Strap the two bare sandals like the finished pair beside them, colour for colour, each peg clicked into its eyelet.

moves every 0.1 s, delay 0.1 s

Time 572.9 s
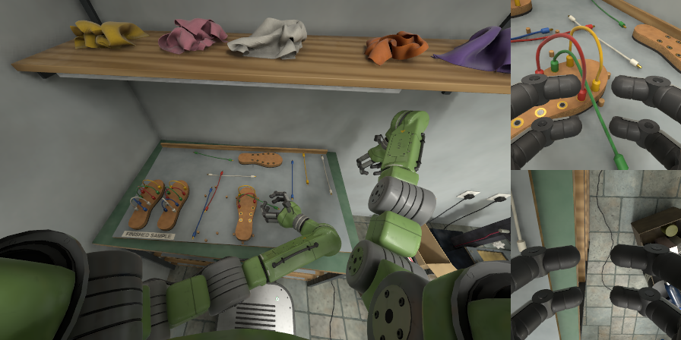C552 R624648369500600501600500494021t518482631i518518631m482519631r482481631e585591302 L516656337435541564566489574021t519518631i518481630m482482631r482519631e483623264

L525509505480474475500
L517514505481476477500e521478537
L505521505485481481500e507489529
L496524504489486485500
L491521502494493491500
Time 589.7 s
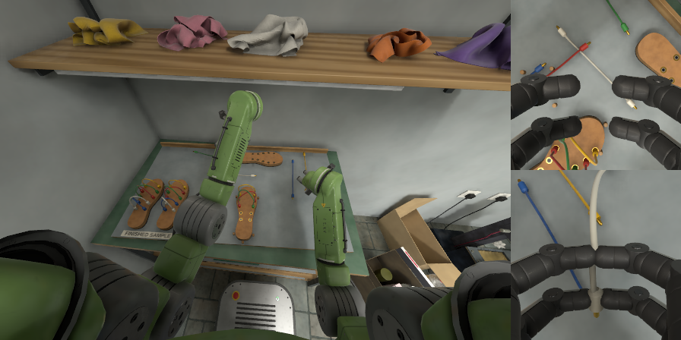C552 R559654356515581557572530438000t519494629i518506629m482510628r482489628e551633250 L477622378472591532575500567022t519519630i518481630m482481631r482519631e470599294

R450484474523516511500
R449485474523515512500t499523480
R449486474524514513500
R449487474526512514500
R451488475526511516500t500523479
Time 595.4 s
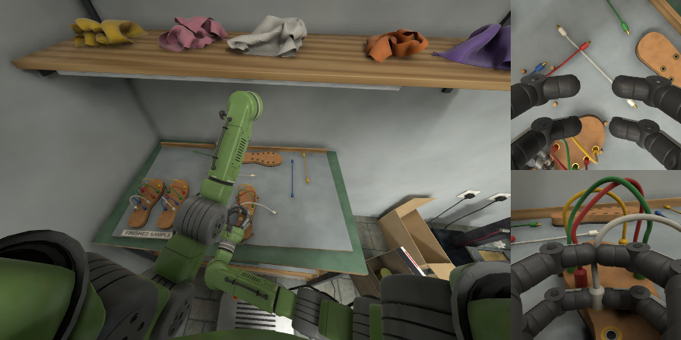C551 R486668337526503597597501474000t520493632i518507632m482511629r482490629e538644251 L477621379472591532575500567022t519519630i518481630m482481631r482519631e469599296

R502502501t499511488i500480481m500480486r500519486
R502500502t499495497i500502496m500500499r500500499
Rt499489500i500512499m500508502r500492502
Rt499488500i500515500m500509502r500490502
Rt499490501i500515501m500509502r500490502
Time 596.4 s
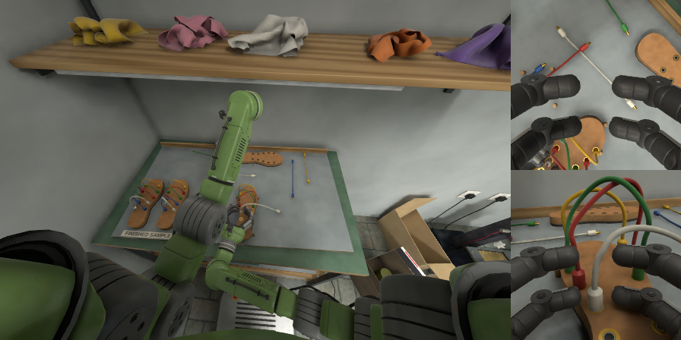C552 R487668336526504596596500474022t518481631i518519631m482520631r482480631e540644249 L477621378472591532575500567022t519519630i518481630m482481631r482519631e470599294

R501501498 L500500499
hold
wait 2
L492498495499501500500
L483496491498503499500
L470493486497504499500
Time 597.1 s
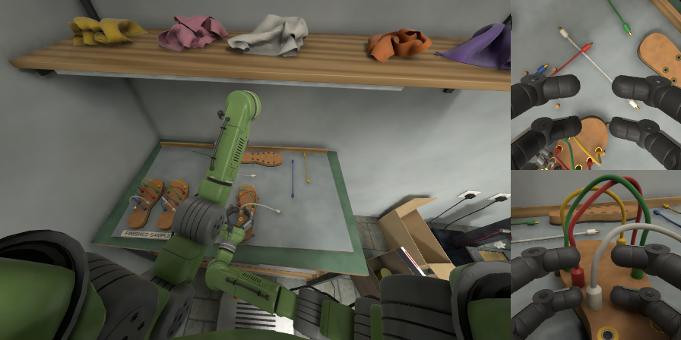C552 R487668336527504596596500473021t518482630i518519631m482519631r482481631e540644249 L475621377473591531575500566022t519519630i518481630m482481631r482519631e469599294

Re499500500 L459492483497504500500e481506490
Re500499500 L450491481498504500500e479513491
Re500498500 L445492481499504501500e478516491
Re500498500 L444491481501504502500e479514488
Re500498500 L445492482503503503500e480516487
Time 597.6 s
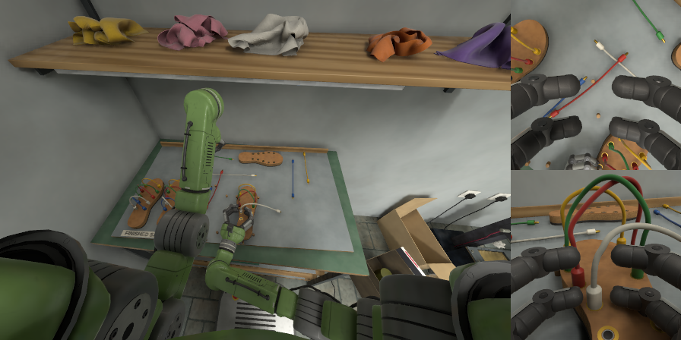C552 R487668336526504596596500473021t518482630i518519631m482519631r482481631e540643249 L452617369475592531580502559022t519519630i518481630m482481631r482519631e460603288

Re499498500 L444491482506503504500e481519486
L442491482508504505500
R500498495 L443491482509504506500
R498497490 L445491483510503506500
R496492483 L445491483511503506500
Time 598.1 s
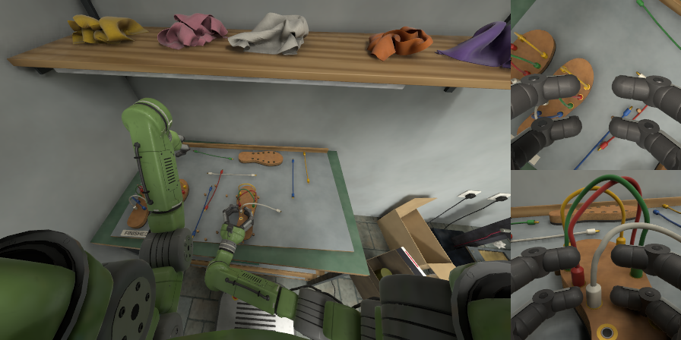C552 R488667335526504596596500474021t518482630i518519631m482519631r482481631e540641249 L423612361472585544584500554022t519518630i518481630m482481631r482519631e450612280

R494485479 L444490483511504506500
R494476480 L445490483510504506500
R495469485499500500500t500497500i500502500m500502500r500498500 L447489483510504506500e483510488
R495462501496499500500 L447489483510504506500
R495457517492499500500m500502500r500498500 L446488482511505506500
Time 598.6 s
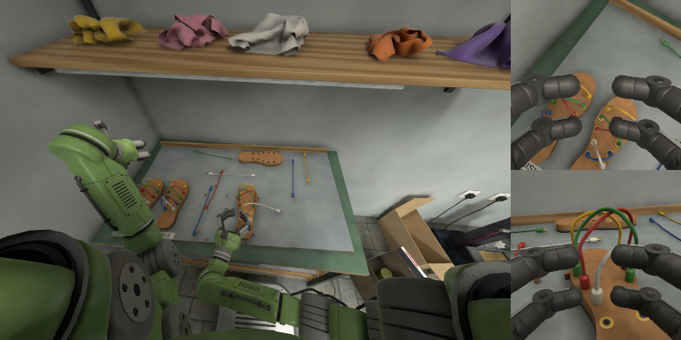C552 R484657327526505596597500474023t518481630i518519631m482519631r482481631e542640248 L394607353469572561588498547022t519518630i518481630m482481631r482519631e441621274

R494455531489499500500 L450488483511506506500
R492454537487498500500 L455488484510506506500
R489455539484498501500 L466489487508505504500e480506496
R485455539481498503500 L477492490505503503500
R478458538475498505500 L490495495503502502500
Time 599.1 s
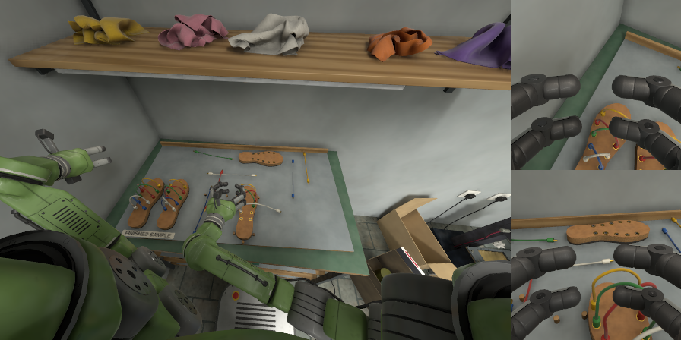C552 R480635344523528593597495477026t518479630i518521631m482521631r482479631e536634252 L371601346470558575593499538022t519518630i518481630m482481631r482519631e430624270

R472462536470497506500
R465475528466497507500 L501499500500500500500
R462489517465498509500
R461508501469499509500
R462525489475499508500
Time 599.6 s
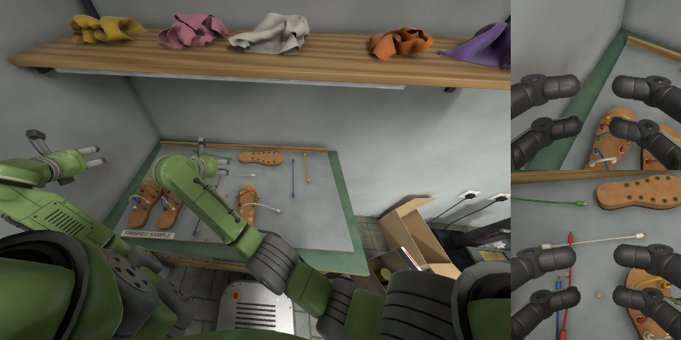C552 R463623358514575565598496483026t518479630i518521631m482521631r482479631e512611273 L369600345470557576593500537022t519518630i518481630m482481631r482519631e426626271

R467540479484500506500
R473547473492500504500
R480553469497501502500
R485553470e499514491 Le496504503
R489553471500501501500
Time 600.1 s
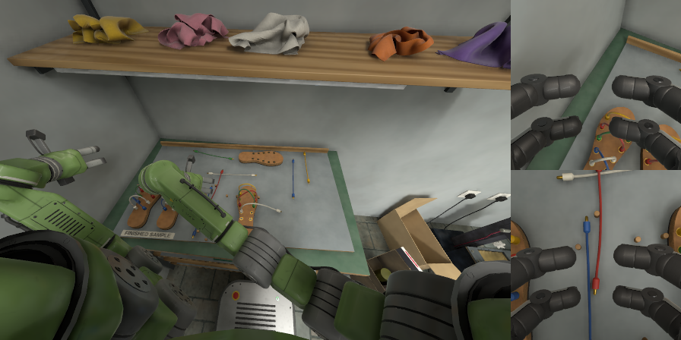C552 R448645346509587548599499483026t518479630i518521631m482521631r482479631e505610276 L369600345470557576593500537022t519518630i518481630m482481631r482519631e426626271

R491550472501501501500 L501499499
R494539478
R497525485
R500512492
hold
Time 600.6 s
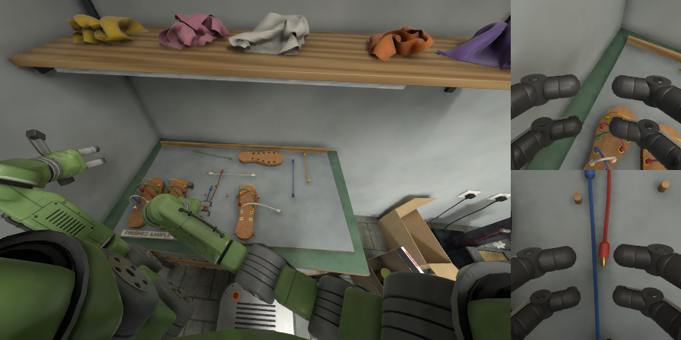C552 R444665336509587549598500482026t518479630i518521631m482521631r482479631e506617269 L369600345470557576593500537022t519518630i518481630m482481631r482519631e425627271

hold
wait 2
R501498499 L502498498
R501498500 L503498498
R501498500
hold
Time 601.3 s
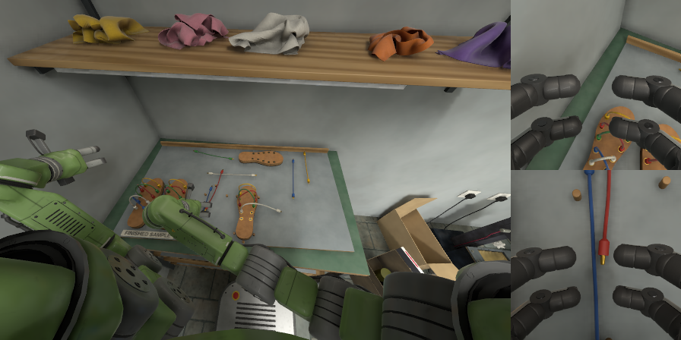C552 R444665336509587549598500482026t518479630i518521631m482521631r482479631e506618269 L370600345470557576593500537022t519518630i518481630m482481631r482519631e425627271

hold
R501503500
R501509500501501500500
R502516501
R501521501
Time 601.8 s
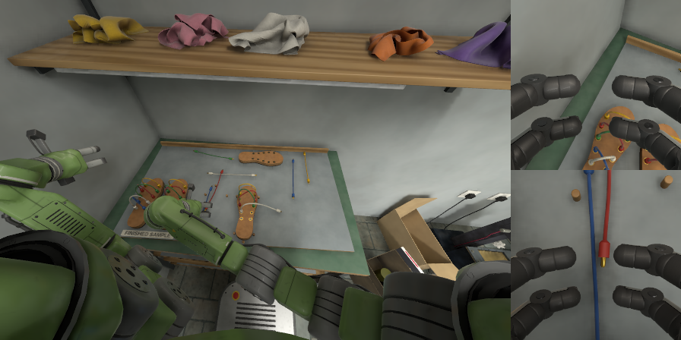C552 R444668336510586549598500481026t518479630i518521631m482521631r482479631e506618269 L370600345470557576593500537022t519518630i518481630m482481631r482519631e425627271

R501522502
R501520501
R501513500
R502507499
R501502499
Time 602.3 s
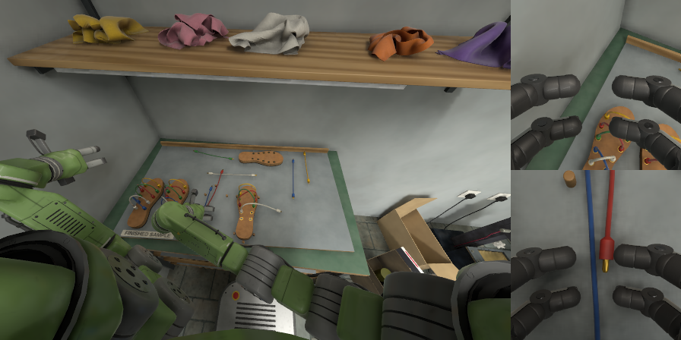C552 R444677337510586549598500481026t518479630i518521631m482521631r482480631e506621270 L370600345470557576593500537022t519518630i518481630m482481631r482519631e425627271

Rr500499500
hold
Rt500504500i500497500m500497500r500502500
Rt500506500i500495500m500495500r500505500
Ri500495500
Ri500495500m500495500r500505500
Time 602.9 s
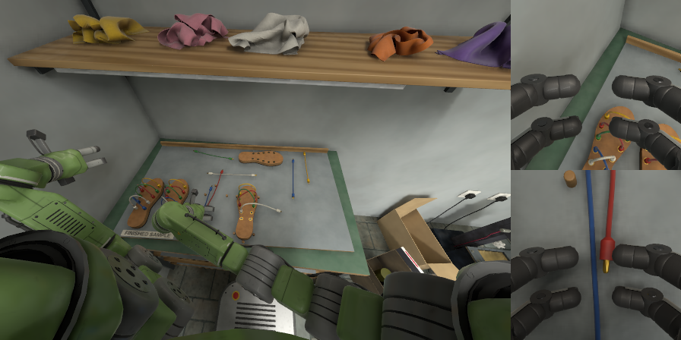C552 R444677337509586549598500481021t518482630i518519631m482519630r482481630e506621270 L370600345470557576593500537022t519518630i518481630m482481631r482519631e425627271

Rt500502500i500495499m500495500r500504500
Rt500502500i500495500r500504501
Rt500503500i500495500m500496501r500504501
Rt500503500i500495500m500496500r500504500
Rt500504500i500495500m500495500r500505500
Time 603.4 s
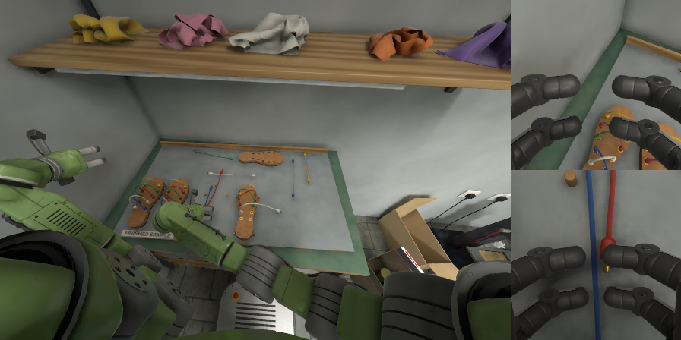C552 R444677337509586549598500481009t518486631i518512631m482513630r482486630e506621270 L370600345470557576593500537022t519518630i518481630m482481631r482519631e425627271

Rt500504500i500495500m500495500r500505500
Rt500504500i500495500m500495500r500505500
Rt500504500m500495500r500505500
Rt500504500m500495500r500505500
Rt500504500i500495500m500495500r500505500
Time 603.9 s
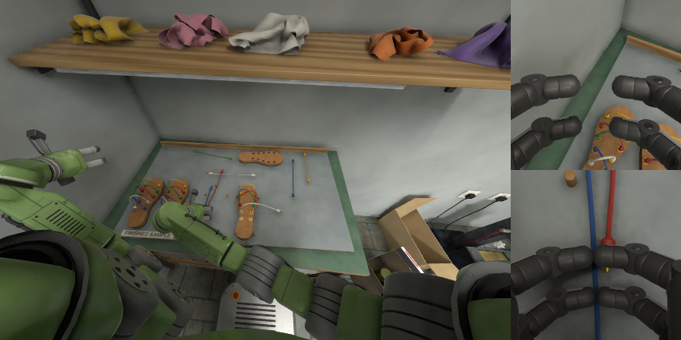C552 R444677337509586549598500481000t518492631i518505631m482508630r482492630e506621270 L370600345470557576593500537022t519518630i518481630m482481631r482519631e425627271

Rt500505500m500494500r500506500
R502502499t500505499m500499499r500501499
Rt500506499i500495498
Rt500505496i500491494m500492495r500508495
Rt501514489i500478483m500480486r500521486
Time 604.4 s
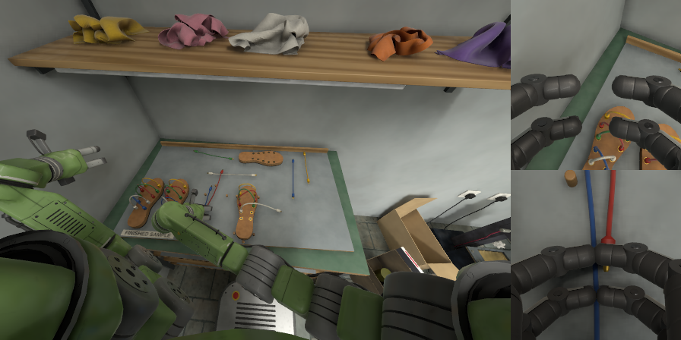C552 R444677337509586549598500481000t518494633i518506633m482507631r482492631e506621270 L370600345470557576593500537022t519518630i518481630m482481631r482519631e425627272

Rt501522479i500467467m500469472r500532472
Rt500526473i500463456m500463461r500537461
Ri500463457
R502500499t499525475i500463459
R503495500500498500500
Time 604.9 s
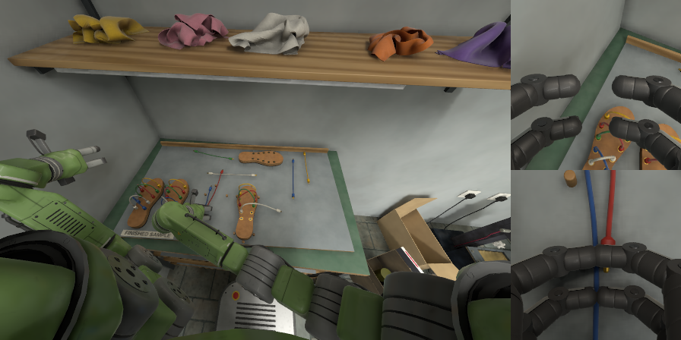C552 R444677337509586549598500481000t517495630i518504631m482507631r482493631e506621270 L370600345470557576593500537022t519518630i518481630m482481631r482519631e425627271

R504488501500496500500t502526476
R505476504500493500500
R508470506499489500500r500537460
R512468510499485500500t499526475m500463460
R517472513499482500500
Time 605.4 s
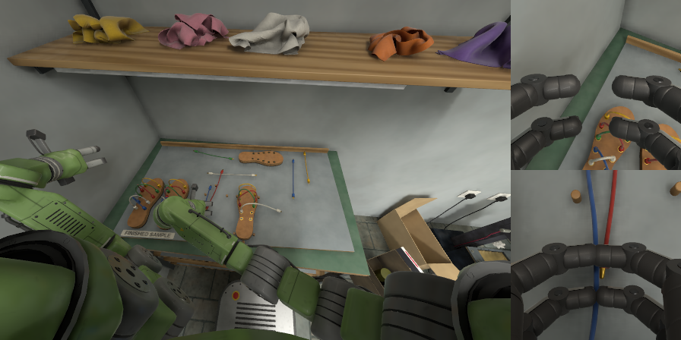C552 R446669339504587549600500491000t520495630i518504631m482507631r482493631e510621269 L370600345470557576593500537022t519518630i518481630m482481631r482519631e426627271

R520485517500479500500
R522502519500477500500
R520520516501478500500t501525475
R516530513501481500500
R511533507501486500500
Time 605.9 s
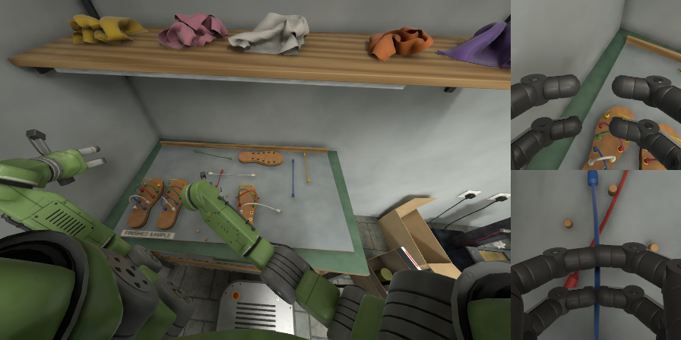C552 R454666347486587547596500528000t517496631i518504631m482507631r482493631e522625270 L370600345470557576593500537022t519518630i518481630m482481631r482519631e425627271

R506527504501491501500
R503518501t501525475
R502510500
R501504499
R501505499500500500500 L501499499
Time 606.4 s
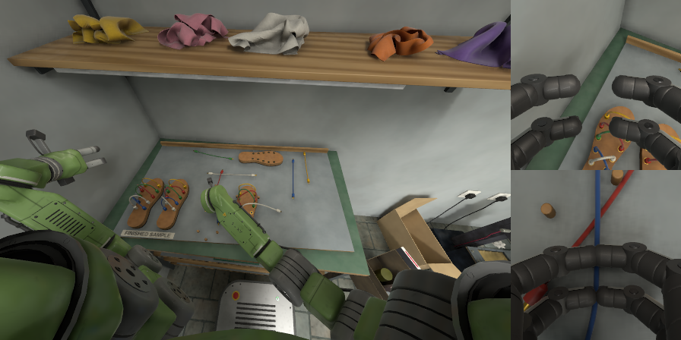C552 R457677350479586546591500541000t519496631i518504631m482507631r482493631e526629269 L370600345470557576593500537022t519518630i518481630m482481631r482519631e425627271

hold
hold
hold
hold
hold
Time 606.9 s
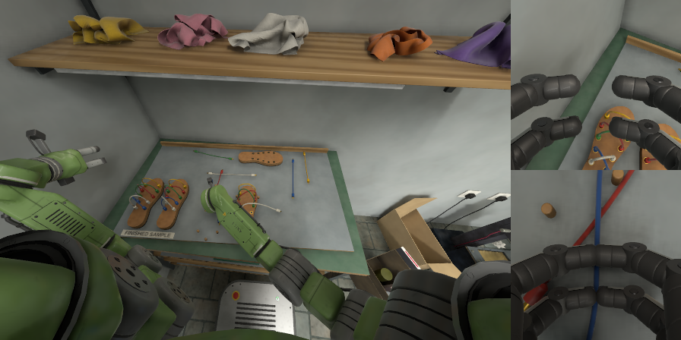C552 R456677350479586545591500542000t519496631i518504631m482507631r482493631e526629269 L370600345470557576593500537022t519518630i518481630m482481631r482519631e425627272

hold
hold
hold
hold
hold
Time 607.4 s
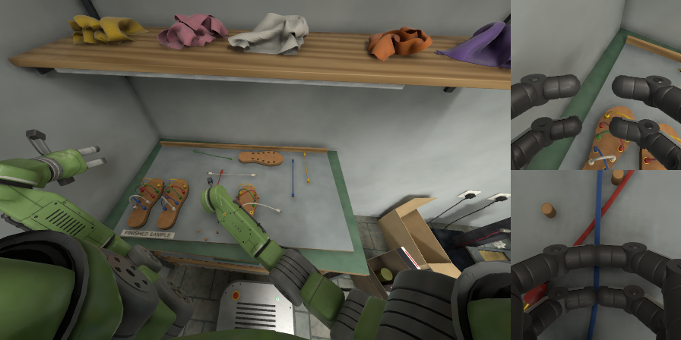C552 R456677350479587545591500542000t519496631i518504631m482507631r482493631e526629269 L370600345470557576593500537022t519518630i518481630m482481631r482519631e425627272

hold
hold
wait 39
R501504499t499523478i500465463m500465464r500535464
Rt499511488i500479481m500478481r500522481
R501503498t500494498i500502496m500500496r500500496
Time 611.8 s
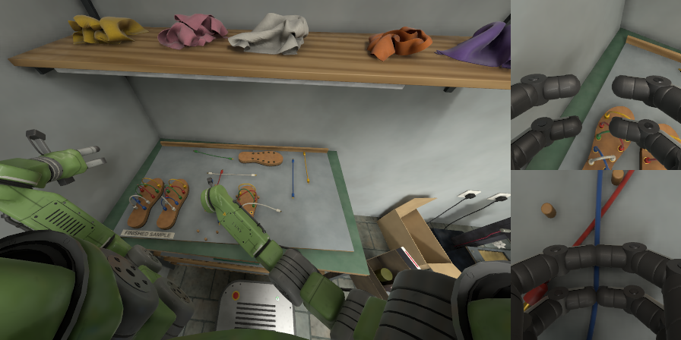C552 R456677350479587545591500542000t518496631i518504631m482507631r482493631e526629269 L370600345470557576593500537022t519518630i518481630m482481631r482519631e425627272

R501502498t501486500i500514499m500511499r500489499
Rm500513500r500487500
R501499498i500512502m500514502r500486502
R501495498m500512502r500489502
R501489497500501499500r500492501
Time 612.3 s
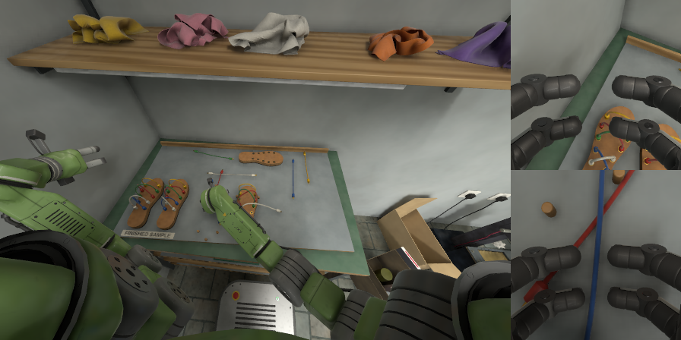C552 R457678350479587545591500542019t519482630i518517630m482518630r482481630e526629269 L370600345470557576593500537022t519518630i518481630m482481631r482519631e425627271

R502480495498502499500m500502500r500498500
R503473489494503498500m500497500r500503500
R507474479485506495500m500495500r500505500
R509479469476509492500
R509493466473511491500
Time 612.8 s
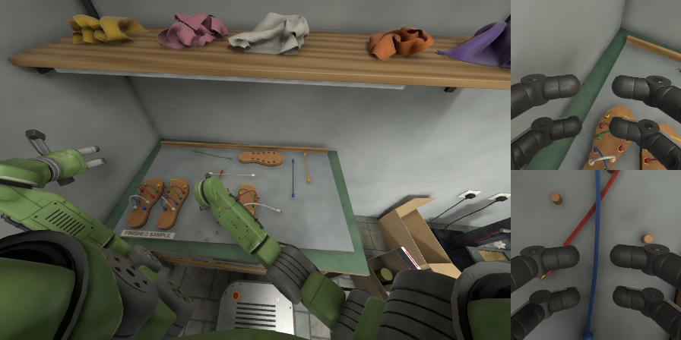C552 R459668343486593534593501536021t519481631i518518630m482520630r482480630e524625270 L370600345470557576593500537022t519518630i518481630m482481631r482519631e425627271

R508506469474512491500
R507514477480509493500
R505513486487506495500
R503508492493503498500
hold
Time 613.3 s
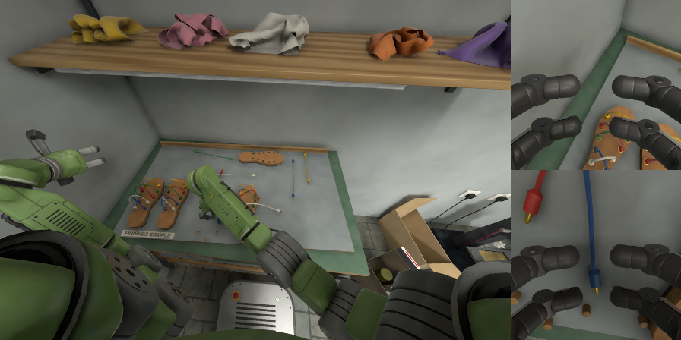C552 R462671331501600501598499521021t519481631i518518630m482519630r482481630e518617277 L370600345470557576593500537022t519518630i518481630m482481631r482519631e425627271

hold
hold
R501503499500499500500
R500507498500497500500
R500511498500495500500
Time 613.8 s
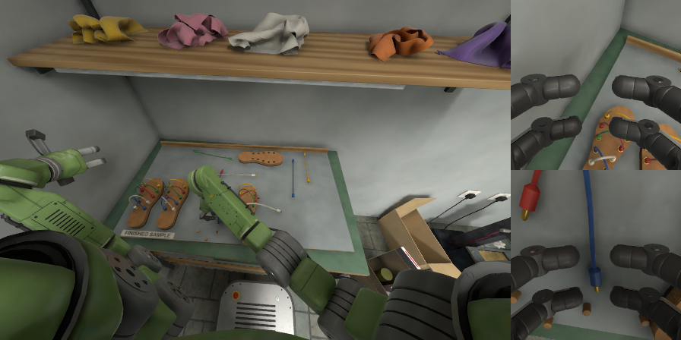C552 R462673330500600500598500521021t519481631i518518630m482519630r482481630e518617277 L370600345470557576593500537022t519518630i518481630m482481631r482519631e425627271

R499514497500494500500
R500515497
R500514498501497500500
R501510499
R501505499
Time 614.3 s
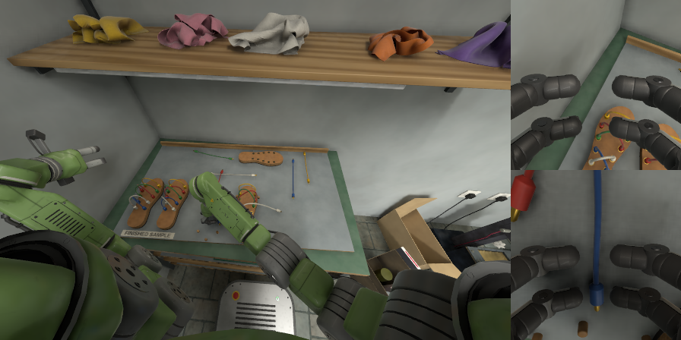C552 R462680329501600500596499529021t519481631i518518630m482519630r482481630e518619277 L370600345470557576593500537022t519518630i518481630m482481631r482519631e425627271

hold
R501501499
Rt500501500i500497500m500497500r500502500
Rt500503500i500495500m500495500r500505500
hold
R502501499t500504500i500495500m500495500
Rt500504500i500495500m500495500r500504500
